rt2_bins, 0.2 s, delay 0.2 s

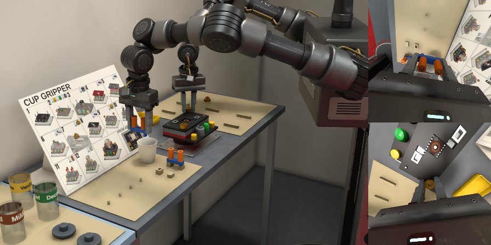R 530 -94 94, 0 0 -100, 95 33 0, 23. L 661 219 150, 0 0 -100, 88 -47 0, 55. Base. Camera 455 1579 728, 5 -92 -38, -100 -5 0

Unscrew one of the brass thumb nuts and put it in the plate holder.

0 128 128 128 128 128 212 222 128 128 128 128 128 128 142 128 128 128
